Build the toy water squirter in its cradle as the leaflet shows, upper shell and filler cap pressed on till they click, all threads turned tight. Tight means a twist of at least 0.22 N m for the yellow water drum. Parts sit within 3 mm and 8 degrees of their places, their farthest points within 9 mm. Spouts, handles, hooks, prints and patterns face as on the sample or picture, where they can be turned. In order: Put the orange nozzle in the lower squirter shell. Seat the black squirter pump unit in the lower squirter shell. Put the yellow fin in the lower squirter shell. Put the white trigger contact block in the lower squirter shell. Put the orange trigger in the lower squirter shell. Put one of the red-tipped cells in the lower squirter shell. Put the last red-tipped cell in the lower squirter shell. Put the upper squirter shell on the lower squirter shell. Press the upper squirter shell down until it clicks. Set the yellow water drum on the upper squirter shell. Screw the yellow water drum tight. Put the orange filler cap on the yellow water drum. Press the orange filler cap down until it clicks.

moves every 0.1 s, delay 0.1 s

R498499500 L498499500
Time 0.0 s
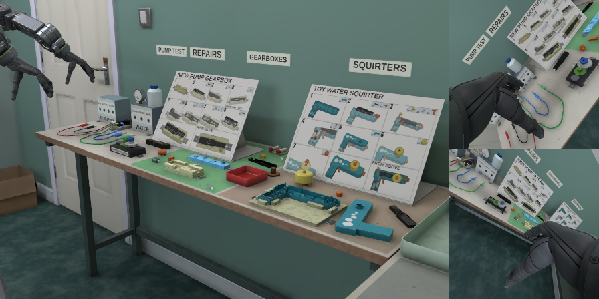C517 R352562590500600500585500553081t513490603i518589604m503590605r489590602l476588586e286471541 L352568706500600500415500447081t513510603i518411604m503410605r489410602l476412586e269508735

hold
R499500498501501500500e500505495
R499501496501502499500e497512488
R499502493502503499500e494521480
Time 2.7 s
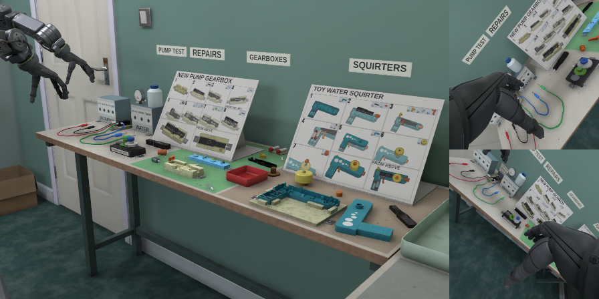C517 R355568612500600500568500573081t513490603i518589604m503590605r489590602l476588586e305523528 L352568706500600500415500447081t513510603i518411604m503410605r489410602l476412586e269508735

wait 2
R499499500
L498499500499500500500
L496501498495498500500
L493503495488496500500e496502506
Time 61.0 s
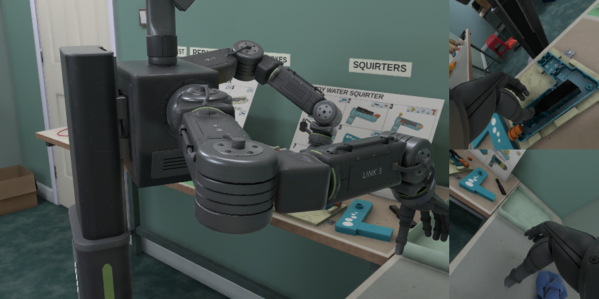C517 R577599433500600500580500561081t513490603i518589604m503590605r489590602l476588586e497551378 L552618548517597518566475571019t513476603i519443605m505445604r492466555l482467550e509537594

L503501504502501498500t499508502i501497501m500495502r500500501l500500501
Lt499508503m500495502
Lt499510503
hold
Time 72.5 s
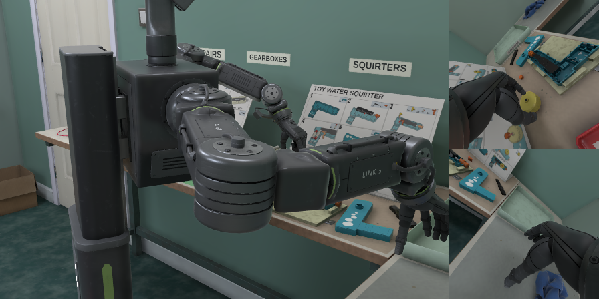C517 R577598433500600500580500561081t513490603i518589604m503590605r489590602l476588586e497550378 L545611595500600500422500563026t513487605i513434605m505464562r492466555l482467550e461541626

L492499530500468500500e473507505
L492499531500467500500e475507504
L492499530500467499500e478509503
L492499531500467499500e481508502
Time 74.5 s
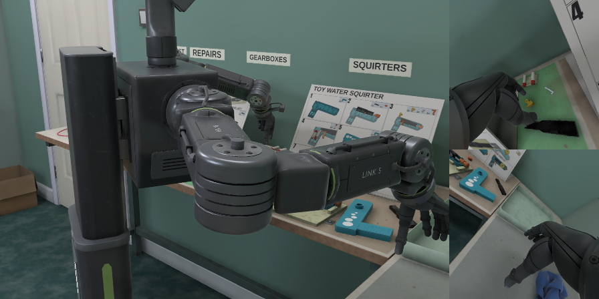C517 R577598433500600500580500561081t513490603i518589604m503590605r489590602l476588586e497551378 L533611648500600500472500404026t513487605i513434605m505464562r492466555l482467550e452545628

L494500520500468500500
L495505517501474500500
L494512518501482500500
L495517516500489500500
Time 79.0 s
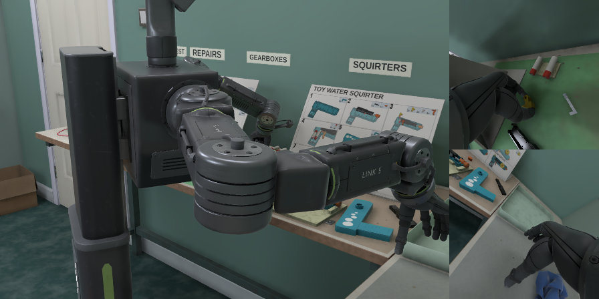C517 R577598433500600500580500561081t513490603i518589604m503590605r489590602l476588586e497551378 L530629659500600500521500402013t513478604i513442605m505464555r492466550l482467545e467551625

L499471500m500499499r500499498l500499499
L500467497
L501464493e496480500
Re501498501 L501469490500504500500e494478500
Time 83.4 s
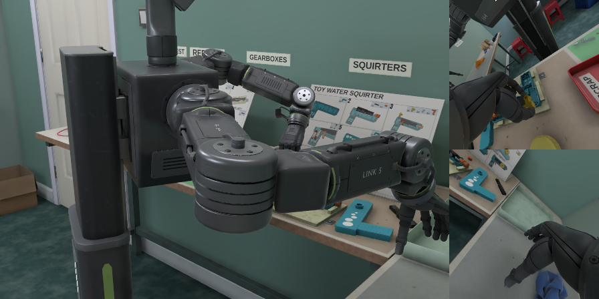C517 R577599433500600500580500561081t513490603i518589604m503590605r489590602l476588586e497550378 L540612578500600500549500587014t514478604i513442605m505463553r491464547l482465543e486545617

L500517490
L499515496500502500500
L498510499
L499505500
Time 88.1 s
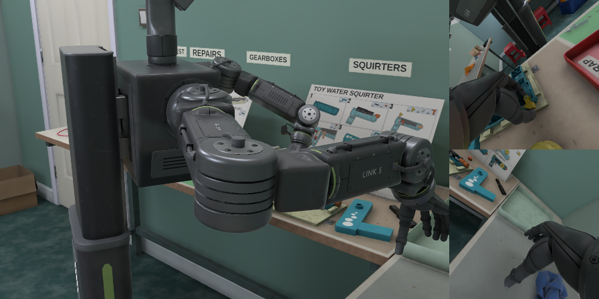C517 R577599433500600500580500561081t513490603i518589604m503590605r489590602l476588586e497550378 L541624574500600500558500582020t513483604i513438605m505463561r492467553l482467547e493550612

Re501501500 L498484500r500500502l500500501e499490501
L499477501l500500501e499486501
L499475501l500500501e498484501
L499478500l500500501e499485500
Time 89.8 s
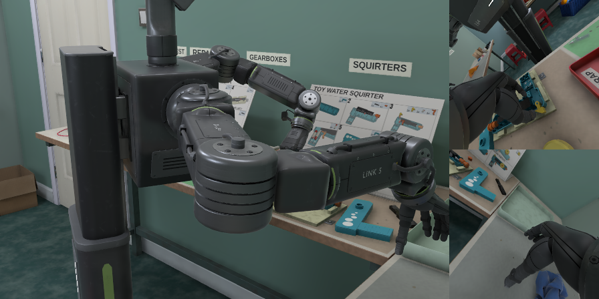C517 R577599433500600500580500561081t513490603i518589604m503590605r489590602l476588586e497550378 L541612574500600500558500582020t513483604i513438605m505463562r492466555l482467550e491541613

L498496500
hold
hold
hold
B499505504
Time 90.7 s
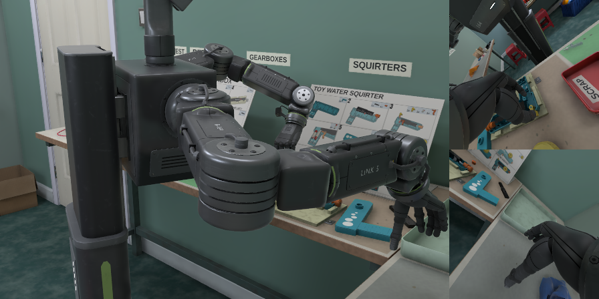C517 R576599441499600500578500563081t513490603i518589604m503590605r489590602l476588586e497550384 L535611581500600501555499583020t513483604i513438605m505463562r492466555l482467550e483541619

B486552538
B484557542
B483561545
B482563547
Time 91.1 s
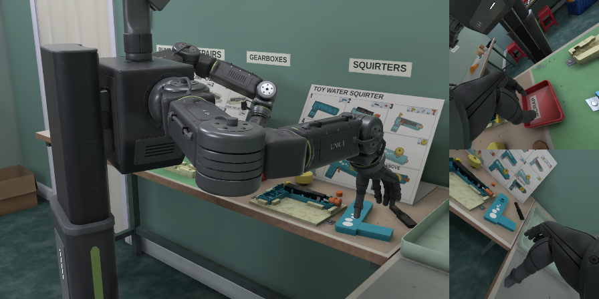C517 R566599474500600500570500571081t513490603i518589604m503590605r489590602l476588586e495550408 L510611609500600500545500589020t513483604i513438605m505463562r492466555l482467550e455541640

B481563547
B482562546
B483559544
B485554540
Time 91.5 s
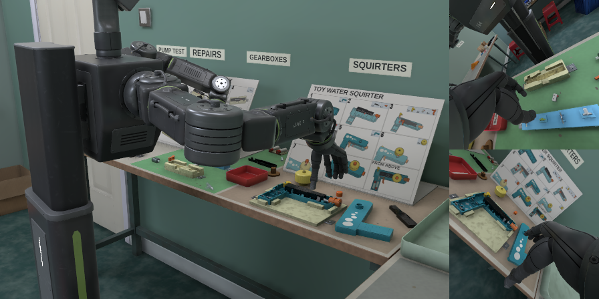C517 R547598518500600500558500582081t513490603i518589604m503590605r489590602l476588586e486550444 L470611642500600500531500595020t513483604i513438605m505463562r492466555l482467550e407541666

B487548535
B490540529
B492530523
B495520515
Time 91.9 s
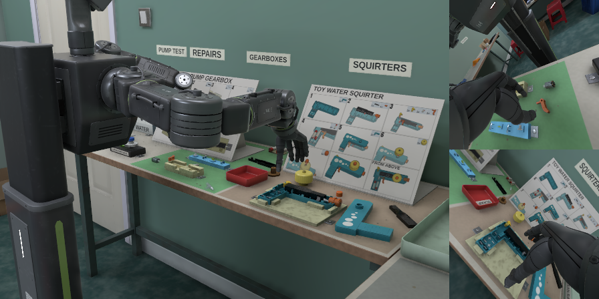C517 R533598542500600499550500587081t513490603i518589604m503590605r489590602l476588586e481550460 L445611658501600500522500598020t513483604i513438605m505463562r492466555l482467550e385541674

B497510507
hold
hold
hold
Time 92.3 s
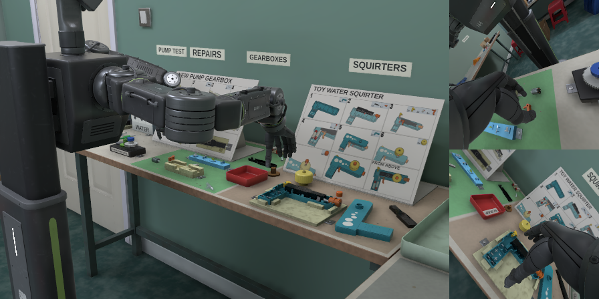C517 R528598548500600500548500588081t513490603i518589604m503590605r489590602l476588586e478550465 L437611662500600500519500598020t513483604i513438605m505463562r492466555l482467550e376541677

hold
hold
hold
Ri499500500m500492500r500497501
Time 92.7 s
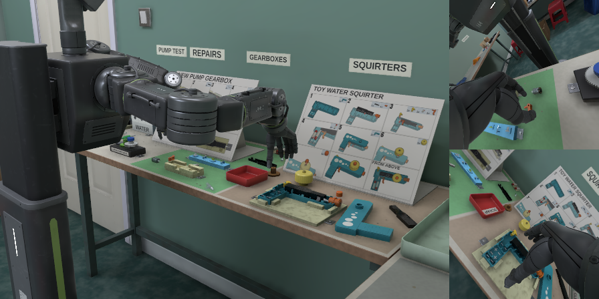C517 R529598548500600500548500588081t513490603i518589604m503590605r489590602l476588586e478550465 L437611662500600500519500598020t513483604i513438605m505463562r492466555l482467550e376541677

Ri497500500m500471494r500480500l501490505
Ri496500500m501453476r501451484l504464503
Ri496500500m502457464r502449462l506447484
Rm502476467r502466457l505456462
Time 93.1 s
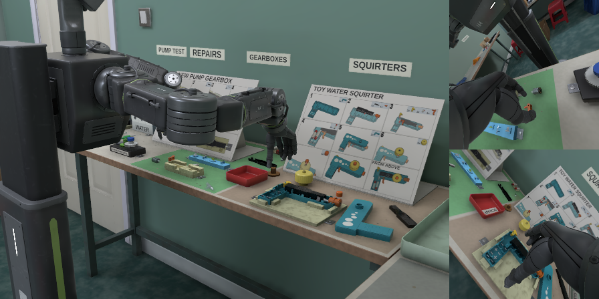C517 R529599548500600500548500588068t513490603i515589604m503551592r490554597l479565592e478550465 L437611662500600500519500598020t513483604i513438605m505463562r492466555l482467550e376541677

Rm501492481l502480462
Rm500498492l501497480
Rm500499495l500501493
R497500502t500503501i500496501r500501496l500501497 L498499500500499500500
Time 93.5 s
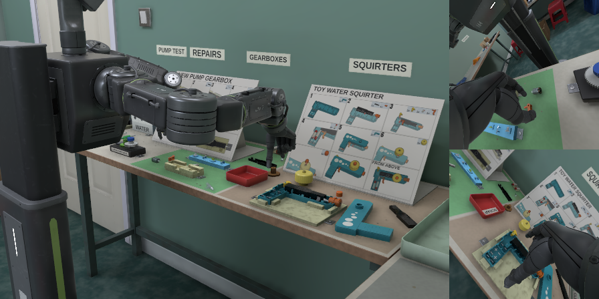C517 R529599548500600500548500588060t513489603i513588604m505537566r492533559l482532553e478550465 L437611662500600500519500598020t513483604i513438605m505463562r492466555l482467550e376541677

R492500509500497499500t500508501i500491498m500500498 L496499501500496500500
R486502519500494498500t500511497i500488492 L493498502500492500500
R478503531500491496500t500511493i500490489r500500499 L490497504500487500500
R470505542500488495500t500511488i500491488 L486496506500482500500
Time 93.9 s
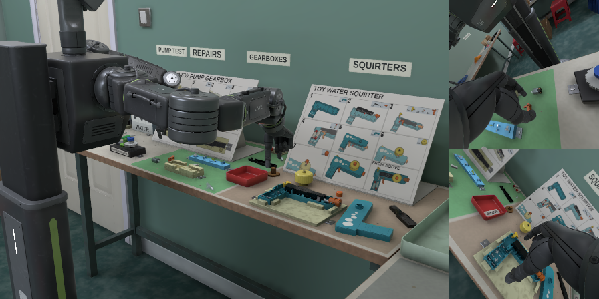C517 R527599551501600500545500589047t513497604i513577604m505536563r492534556l482533550e479550466 L437611662500600500515500599020t513483604i513438605m505463562r492466555l482467550e375541677

R464506551500486495500t500511489i500490493 L483495508500477499500
R460507556500484494500t501512492i501489496 L480495509500472499500e460494502
R458507559500483494500t501511496i501491499 L478494509500470500500
R457507559500483494500t501509499 L478493510499468500500e452499498
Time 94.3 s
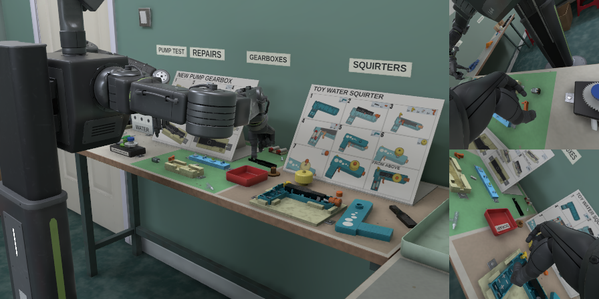C517 R516601567507600500530498595027t513511592i513564592m505536563r492534555l482533550e489550473 L431609665500600501488499599020t513483604i513438605m505463562r492466555l482467550e363540678

R457507559500483494500t501509500i501495500 L478493510499468500500e450504496
R457508559500483494500t500503500i500499499 L477494510500468500500
R458508560500482494500t499503498i501492497m500500498r500500499l501500499e536501568 L477494510500468500500
R458508560501482494500t499496500i500498500m500501500r500499500l501500500 L477493509500468500500
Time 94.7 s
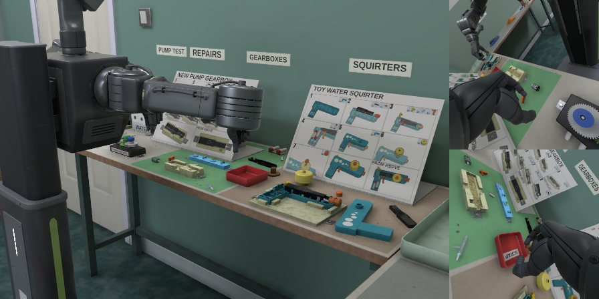C517 R501604589515599501509498600013t514522591i514558591m505536563r492534555l482533550e503551491 L424607668500600501451500587020t513483604i513438605m505463562r492466555l482467550e346540677

R459507559501483493500t500501500 L478493509500468499500e455508486
R458508559501483493500t501505499i501496499m500500501r500500499 L478493509500468500500e455512484
R459508559500483494500t501500500i500500501r500501500 L478493510500468500500e458510482
R460508558500482494500t500501500i500499500 L478494509500468500500
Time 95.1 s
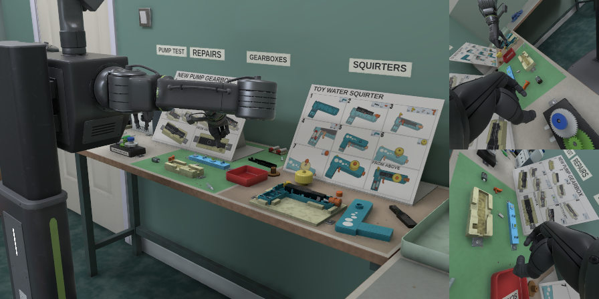C517 R487607610522597505488498599011t514522590i515555591m505537562r492533555l482533550e512552518 L416605672500600501421500561020t513483604i513438605m505463562r492466555l482467550e329542672

R462509554500482493500i499502501r500500501 L478494509500468500500
R466512548501483493500 L478493509500467500500
R474522536501489496500t500501500e490512547 L478493509500467500500
R483530524 L478493509500467500500
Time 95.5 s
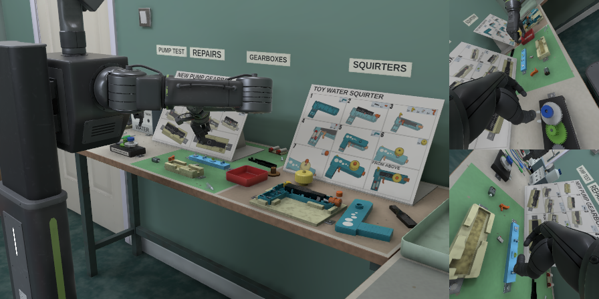C517 R472611632528595510465500594010t514523590i515555591m505536562r492534556l483533550e511555548 L407603676500600501402500521020t513483604i513438605m505463562r492466555l482467550e313548663

R493529511 L479493508500468500500
R498523503 L479493508500468500500
R501514499 L480493508500469500500
R501508499 L481494508500471500500
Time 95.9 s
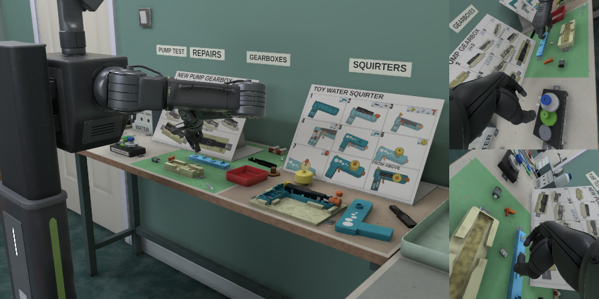C517 R469620637528595511462500593010t514524590i515555591m505536562r492534556l483533550e509560552 L400601679500600501401500486020t513483604i513438605m505463562r492466555l482467550e306552657

L484494507500475500500
L487495506500480500500
L490496503500485500500
L493498502500490500500
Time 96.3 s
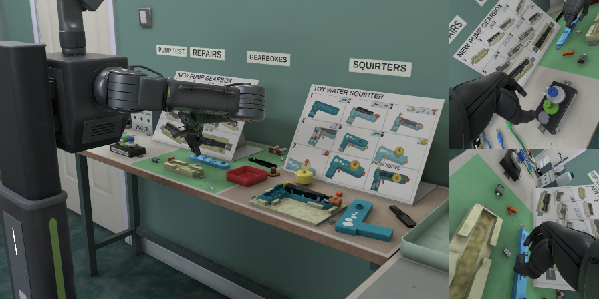C517 R469622637529595512463500593010t514524590i515555591m505536562r492534556l483533550e509561552 L394599683500600500411500454020t513483604i513438605m505463562r492466555l482467550e301555651

L496498500500494500500
hold
hold
hold
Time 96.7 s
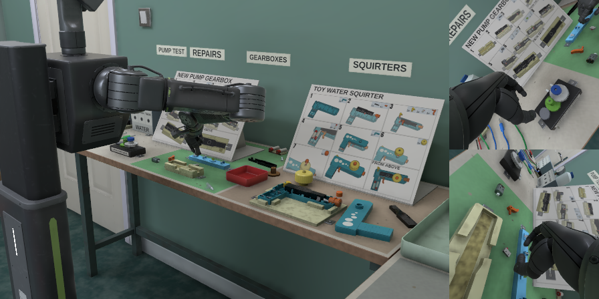C517 R469622637529595512463500593010t514524590i515555591m505536562r492534556l483533550e509561552 L393598683500600500415500447020t513483604i513438605m505463562r492466555l482467550e300555650

hold
hold
R501499498 L501500498
R502499497 L502500497
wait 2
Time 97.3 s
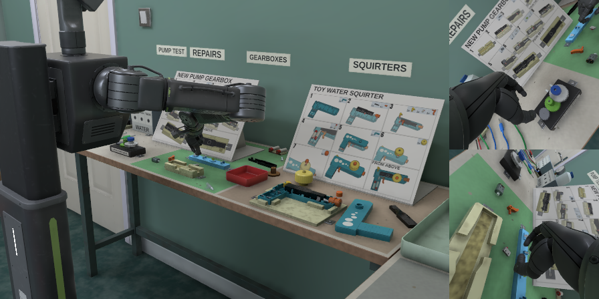C517 R470622636529595512463500593010t514524590i515555591m505536562r492534556l483533550e509561551 L393599683500600500415500447020t513483604i513438605m505463562r492466555l482467550e300555650

hold
hold
R501507499500501500500
R502514499500502500500
R502521499500502500500
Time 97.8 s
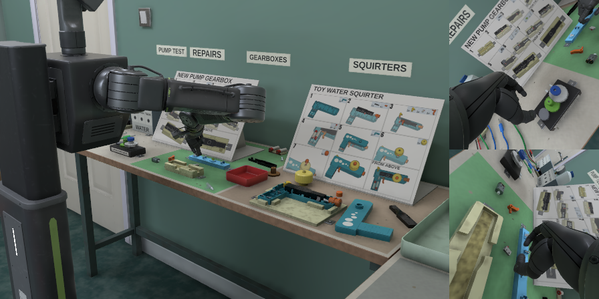C517 R470624636529595511463500593010t514524590i515555591m505536562r492534556l483533550e509562551 L393599683500600500415500447020t513483604i513438605m505463562r492466555l482467550e301555651

R501523499500502500500
R500520499
R500515499
R500509499
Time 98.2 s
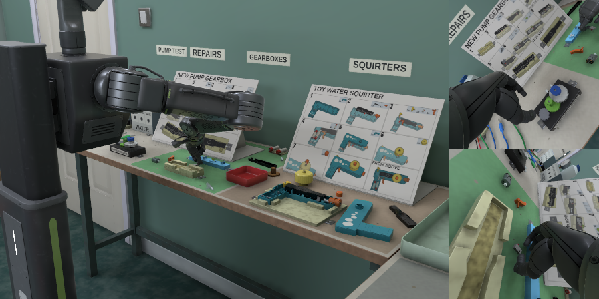C517 R470632636529595510465500594010t514524590i515555591m505536562r492534556l483533550e508567551 L393599683500600500415500447020t513483604i513438605m505463562r492466555l482467550e301555651

hold
R500501498
R500500498
hold
hold
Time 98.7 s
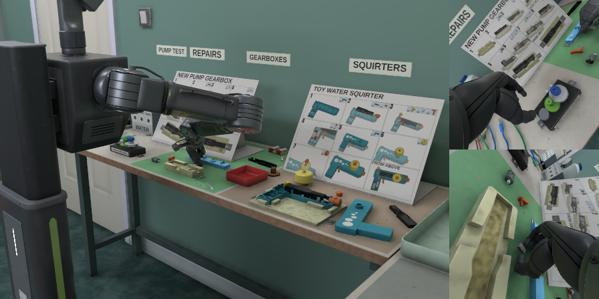C517 R470633636529595511465500594010t514524590i515555591m505536562r492534556l483533550e507568551 L393599683500600500415500447020t513483604i513438605m505463562r492466555l482467550e301555650

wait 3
Rt500505500i500495500
hold
hold
Ri501495500
Ri500495500
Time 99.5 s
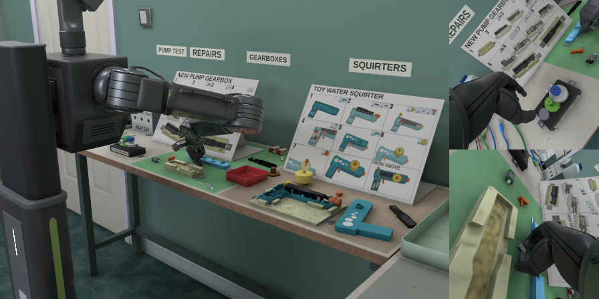C517 R470633636529595511465500594003t514528590i515551592m505536562r492534556l483533550e507568551 L393599683500600500415500447020t513483604i513438605m505463562r492466555l482467550e301555651

Rt500501500
Rt500499500i500499500
Rt501502498i501498498m500500499r500500498l500500499
Rt501503498i501497498m500500497l500500498
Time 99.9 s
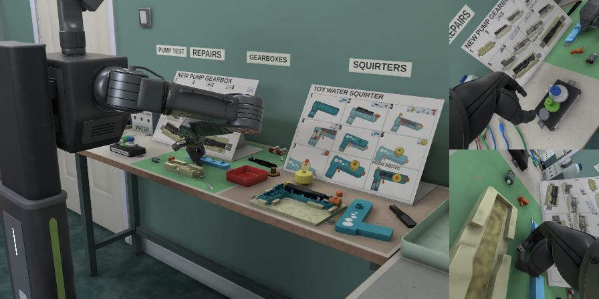C517 R470633636529595511465500594001t514528591i515548592m505536562r492534556l483533550e507568551 L393599683500600500415500447020t513483604i513438605m505463562r492466555l482467550e301555651

Rt501505498i501495498r500500497
Ri500496499m500500497l500500498
Rm500500497r500500498l500500498
Rr500500498
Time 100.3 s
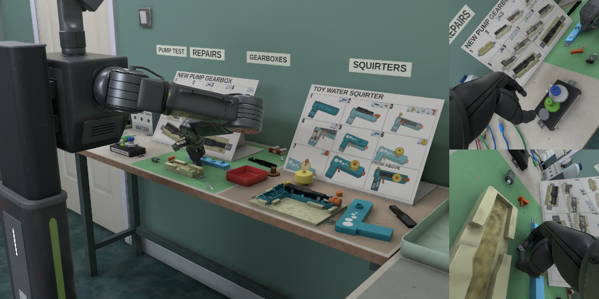C517 R470633636529595511465500594000t515529590i516547592m505536559r492534553l482533548e507568551 L393599683500600500415500447020t513483604i513438605m505463562r492466555l482467550e301555651

Ri501496498m500500497r500500498l501500498
Rr500500498
hold
R500498499m500501498r500501498l500501498
R500494499
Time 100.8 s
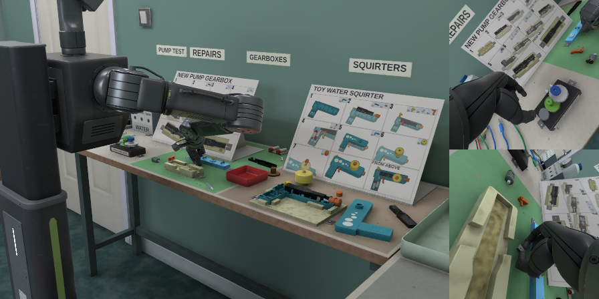C517 R470633636529595511465500594000t515529590i516547592m505536556r492533550l483533546e507568551 L393599683500600500415500447020t513483604i513438605m505463562r492466555l482467550e301555651

R500490499
R500488499e502490501
R500484499
R500478499r499501499
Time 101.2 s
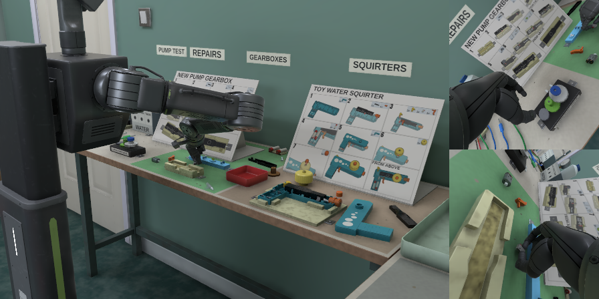C517 R470630636529595511465500594001t515529590i516547592m505537554r492534549l482534544e508567551 L393599683500600500415500447020t513483604i513438605m505463562r492466555l482467550e301555651

R500468499
R500460499
R500459499
R500465499
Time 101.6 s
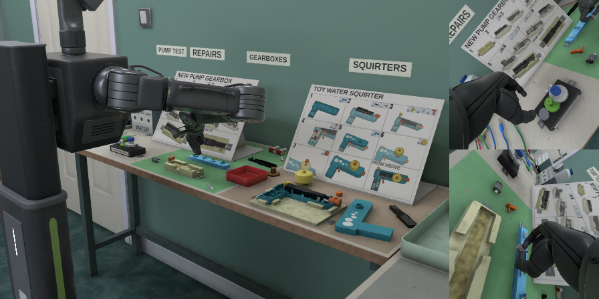C517 R470620636529595511465500594001t515529590i516547592m505537554r491535548l482534544e509560551 L393599683500600500415500447020t513483604i513438605m505463562r492466555l482467550e301555650

R500476498
hold
hold
R500499499
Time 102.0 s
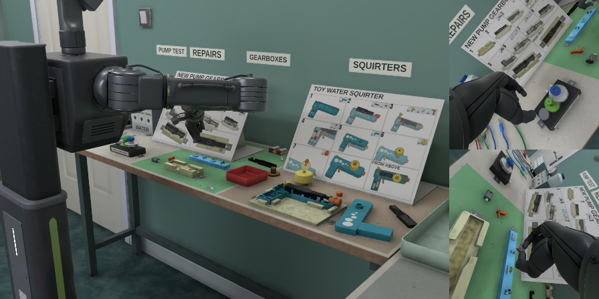C517 R470611636529595511465500594001t515529590i516547592m505537554r491535548l482534544e510555550 L393599683500600500415500447020t513483604i513438605m505463562r492466555l482467550e301555651

hold
hold
B500503497
B498513489
B497528478
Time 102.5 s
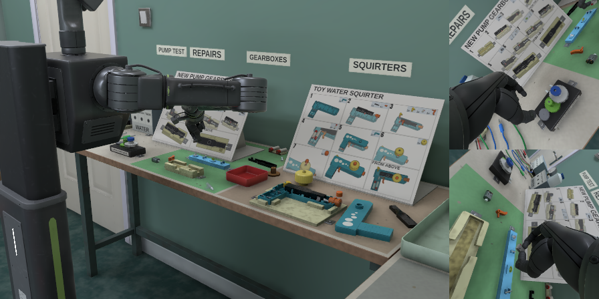C517 R471611636529595510466500594001t515529590i516547592m505537554r491535548l482534544e510555550 L394598683500600500415500448020t513483604i513438605m505463562r492466555l482467550e301555651

L496500501500500500500 B496541469
B495549462
B495553459
B495552460
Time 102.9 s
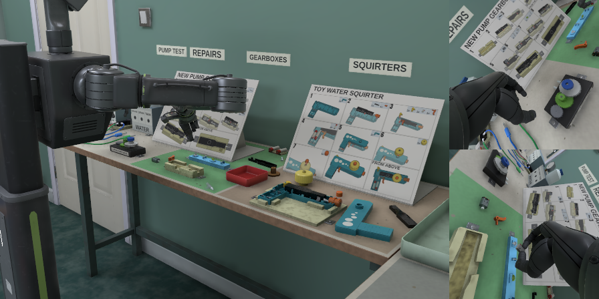C517 R462611640530595507477500597001t515529590i516547592m505537554r491535548l482534544e491555550 L391599695500600500409500458020t513483604i513438605m505463562r492466555l482467550e296555674

B496545464
B497535472
B498523482
hold
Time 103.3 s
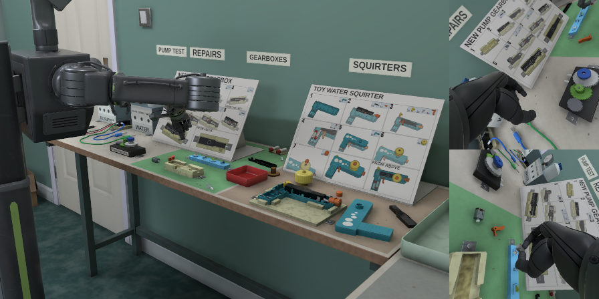C517 R457611643531595504485500599001t515529590i516547592m505537554r491535548l482534544e480555550 L391599704500600500406500466020t513483604i513438605m505463562r492466555l482467550e295555690

hold
hold
hold
hold
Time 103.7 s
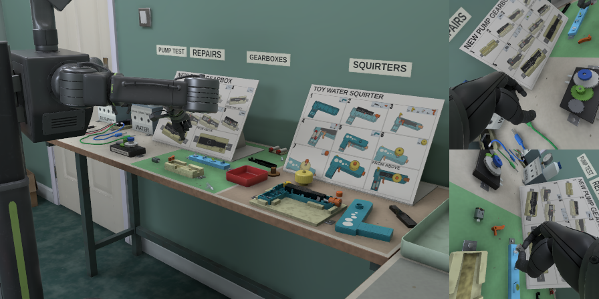C517 R458611642530595504486500599001t515529590i516547592m505537554r491535548l482534544e478555550 L392598704500600500406500466020t513483604i513438605m505463562r492466555l482467550e295555692

hold
hold
hold
hold
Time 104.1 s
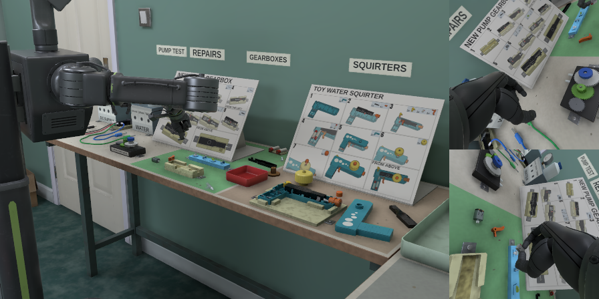C517 R457611643531595504486500599001t515529590i516547592m505537554r491535548l482534544e478555551 L391599704500600500406500466020t513483604i513438605m505463562r492466555l482467550e294555692

R503499495500503500500
R507499491500507500500
R513499485500513500500
R518500479500518500500
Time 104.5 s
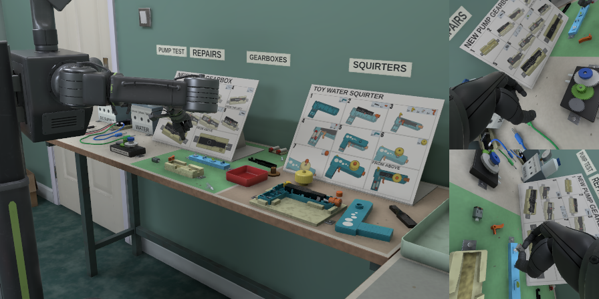C517 R460611640531595502493500600001t515529590i516547592m505537554r491535548l482534544e478555548 L391599704500600500406500466020t513483604i513438605m505463562r492466555l482467550e294555692

R524500473500523500500
R528500469500527500500
R531499466500530499500
R533500464500532499500e499499479
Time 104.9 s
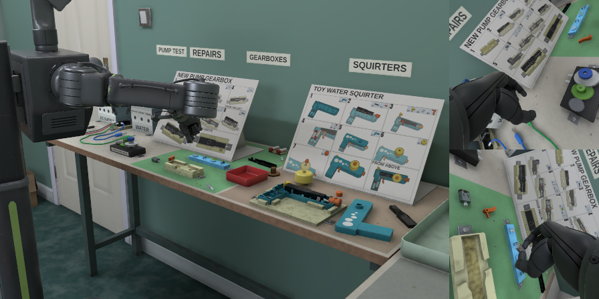C517 R468611632530595494519500598001t515529590i516547592m505537554r491535548l482534544e478557543 L391599704500600500406500466020t513483604i513438605m505463562r492466555l482467550e294555692

R534500463500533499500e499495481
R535500463500533500500e499489485
R534500463500533500500e500482486
R535499463499533500500e500479491
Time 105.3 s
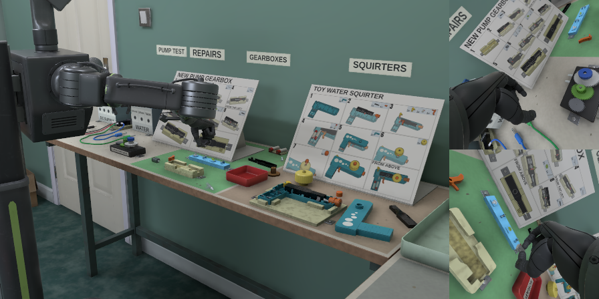C517 R480611619525595483556500583001t515529590i516547592m505537554r491535548l482534544e478556536 L391599704500600500406500466020t513483604i513438605m505463562r492466555l482467550e294555692

R535499462499533499500e500478492
R535499462499533499500e499474494
R535499462500533500500e498469499
R536499462500533500500e498467501 Le501500501
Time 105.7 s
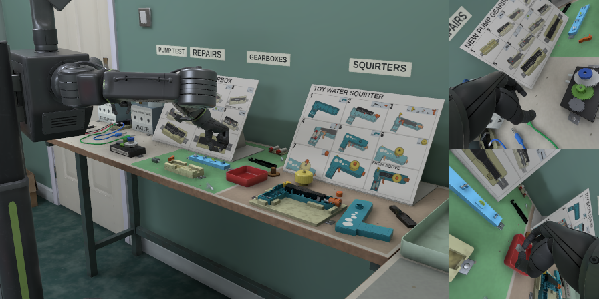C517 R492611606517595474584500555001t515529590i516547592m505537554r491535548l482534544e477548532 L391599704500600500406500466020t513483604i513438605m505463562r492466555l482467550e294555692

R536498462500533500500e497469503
R536498462499533499500e498474504
R535499461499533499500e498479505
R535499462499533500500e498482505
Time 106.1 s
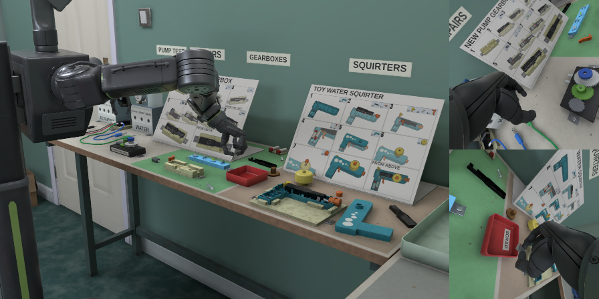C517 R505611591504595470599500513001t515529590i516547592m505537554r491535548l482534544e476536532 L391598704500600500406500466020t513483604i513438605m505463562r492466555l482467550e294555692

R536499462499533500500t501503499i501495497e498485506
R536499462500533500500e499489508
R536499461500533499500e500493509
R535499461500533499500e501496511
